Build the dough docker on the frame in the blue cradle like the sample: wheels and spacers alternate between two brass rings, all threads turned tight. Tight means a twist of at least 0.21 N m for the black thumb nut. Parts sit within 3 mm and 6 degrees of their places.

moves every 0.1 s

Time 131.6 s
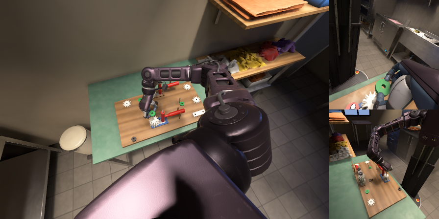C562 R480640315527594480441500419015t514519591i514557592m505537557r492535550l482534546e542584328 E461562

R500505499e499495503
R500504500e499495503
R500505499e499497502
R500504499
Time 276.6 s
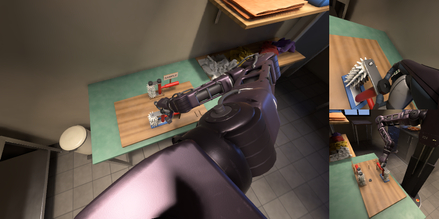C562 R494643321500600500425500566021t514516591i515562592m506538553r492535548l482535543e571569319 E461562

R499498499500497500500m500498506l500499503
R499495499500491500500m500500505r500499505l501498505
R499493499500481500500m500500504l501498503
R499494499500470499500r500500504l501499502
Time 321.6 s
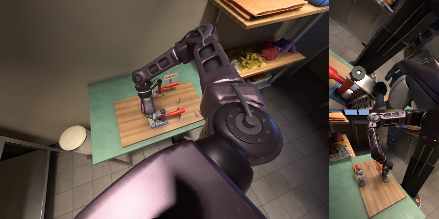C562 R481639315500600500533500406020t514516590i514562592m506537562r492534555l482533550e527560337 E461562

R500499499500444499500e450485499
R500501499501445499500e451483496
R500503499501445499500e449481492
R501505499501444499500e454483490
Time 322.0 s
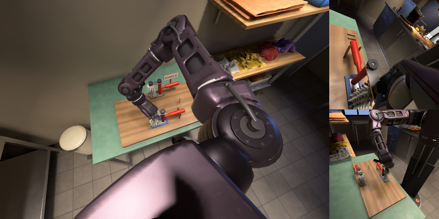C562 R481641315500600500589500454020t514516590i514562592m506537562r492534555l482532550e507554336 E461562

R501506500500445500500e462490489
R501506499500456500500e474493492
R500503499500476500500e484496494
hold
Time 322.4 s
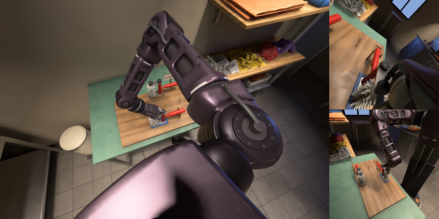C562 R481642316500600500600500502020t514516590i514562592m506537562r492534555l482532550e496550333 E461562

hold
hold
Rt501505500i501495500
R500501498500502500500
Rt500504500i501495500
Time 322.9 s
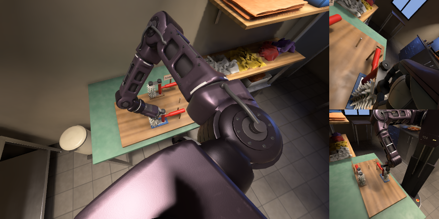C562 R481642315500600500600500502017t514519590i514560592m506537562r492534555l482532550e496550333 E461562

Rt499500500i500495500
Rt499501499i500497498l500501499
R500500499501504500500t500505498i501494496m500500498r500500498l500500498
R499500499501522500500t501509497i502492495m500500497l501500498
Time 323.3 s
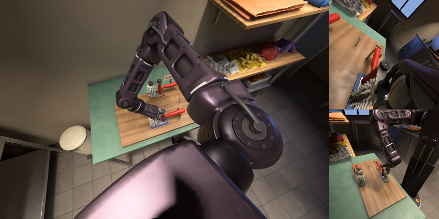C562 R481643315500600500600500499013t514520590i514556591m506537561r492534555l482533549e496551333 E461562

R499500499500542500500i501492497r500500498l501500498e520505507
R500499499500555500500t501510498i501490497m500500497r500500498l501500498
R500499499500558500500r500500498
R500500499500558500500i502490496m500500497r500500498l500500498
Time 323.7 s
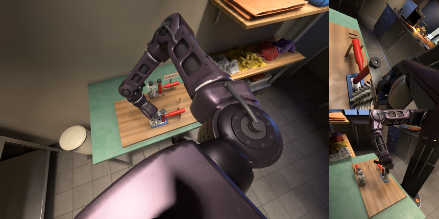C562 R481642315500600501580500439012t514521590i514555591m506537557r492534552l483533547e506553336 E461562

R499500498500558501500t502509497r500500498l500500498e549513507
R499500499500558501500e555516504
R500500499500558500500t502509496m500500498r500500498l500501498
R500500499500559500500
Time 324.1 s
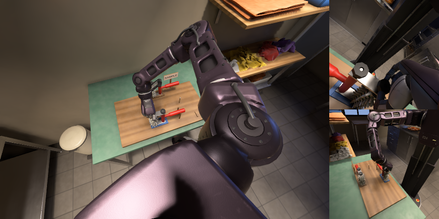C562 R480643315500600501523501403012t514522590i515556591m506537555r492534550l482533545e525558338 E461562

R500500499500558500500
R500500499500558501500m500501498r500501499l500501499
R500500499500555501500e549503489
R500499498500536501500
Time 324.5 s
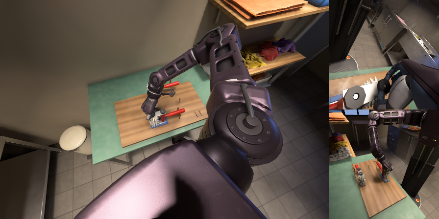C562 R480643316501600500440501420012t514522590i515556591m506538553r492535548l482534543e543559335 E461562

R500499498500516501500
Rr500501499l500501499
hold
hold
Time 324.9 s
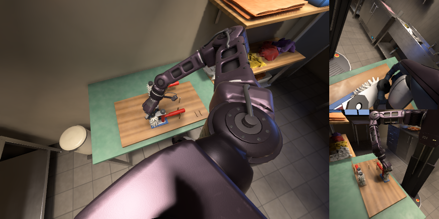C562 R480643316500600500430500429012t515522590i515556591m506538552r492536547l482535543e547559334 E461562

Rt500505498i500495498
Rt499500500i500499500r500499501l500499501
Rt500498500i500502500
Rt500495500i500503500
Rt500494501i500505500m500499502r500500501l500500501
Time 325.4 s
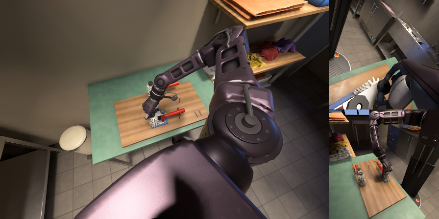C562 R480643316500600500430500429017t514518590i514559592m506538552r492535548l481534543e547559334 E461562

Rt499495500i499504500m500499505r500500503
R500500499t499499500m500500506l501499504
Rt500501499m500500505l500499503
R500498499500497500500m499500505r500499504
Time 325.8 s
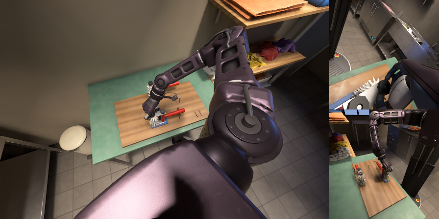C562 R480643316500600500430500429021t513516590i514562592m506537559r492534551l482534547e547559334 E461562

R499495499500490500500l500500501
R499493499500477500500r500500503l501499503
R499492498500461499500
R500493498500450499500e465501508
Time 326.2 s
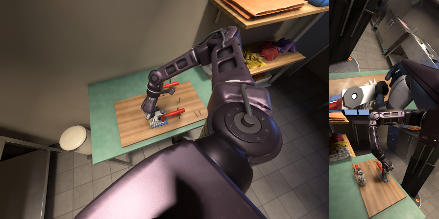C562 R480640315500600500461500408020t514516590i514562592m505537562r492534555l482533550e543560335 E461562

R499496499500446499500e457499508
R499498499500444500500r500500501e454499506
R500499498500444500500
R500500498500444499500e453494501
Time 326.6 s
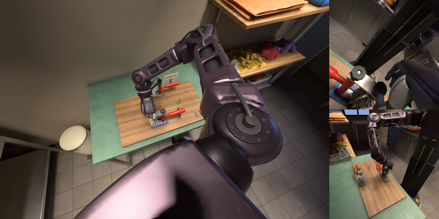C562 R481639315499600500534500406020t514516590i514562592m505537562r492534556l482533550e527560337 E461562

R500500499501445499500e449484499
R500501499501444499500e447478496
R501502499501445499500e452478493
R501504499500445499500
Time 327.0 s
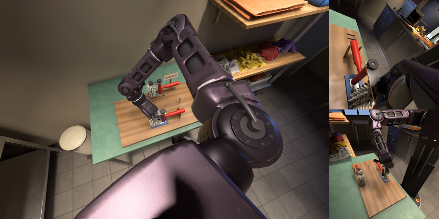C562 R481640315500600500589500454020t514516590i514562592m505537562r492534556l482533550e507553336 E461562

R501506500500445500500e460488489
R501506499500456500500e467489489
R500503499501476500500e481492493
hold
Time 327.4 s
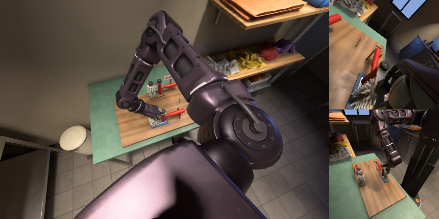C562 R481643315500600500600500502020t514516590i514562592m505537562r492534556l482533550e496550333 E461562

hold
hold
R499500499500501500500t501505501i501495500
R499500499500502500500
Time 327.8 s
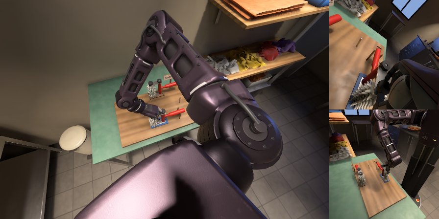C562 R481642315500600500600500502017t514519591i514560592m505537562r492534556l482533550e495550333 E461562

Rt500504500i500495500
R500500499t499498500i500495500
Rt499500499i500497499
R500500499500504500500t500505498i501495497m500499498r500500498l500501498
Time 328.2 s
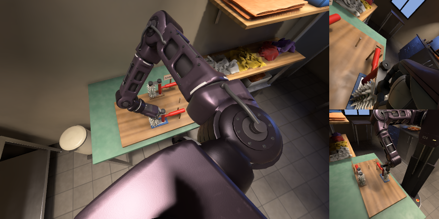C562 R481643316500600500600500500015t513519591i514556592m505537562r492534556l482533550e495550333 E461562

R499500498500522500500t501509497i502491495m501500497l500500498
R499500498500542500500r500500497l501500498e520507507
R499500499500555500500t502510497i502489496m500500497l501500498
R500500499500558500500t501510497r499500498e532506509
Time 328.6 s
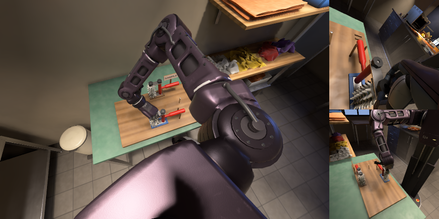C562 R481643315500600500585500447012t514521590i515556591m505537558r492534553l483533547e502553335 E461562

R500500499500558500500m500500497r499500498l500500498e542509509
R499500499500558500500r500500498l500500498e549514507
R499500499500558500500e557519504
R500500499500558500500m500500498r500500498l500500498e560518500
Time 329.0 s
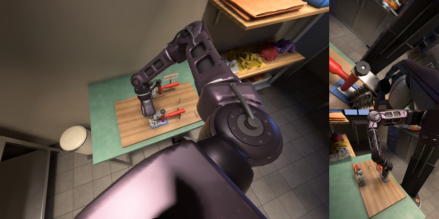C562 R480644315501600500522500403012t514522590i515556592m505537555r492534550l482533545e520558337 E461562

R500500499500558500500
R500500499500557501500
R500500499501557501500t502509497m500501498r500501498l500501499
R500500499501555501500
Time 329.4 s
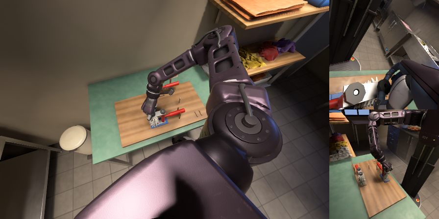C562 R480643316501600501448501415012t513522590i515556592m505538553r492534548l482534543e540560336 E461562

R500500499500537501500
hold
R499500499
R499500499500500500500
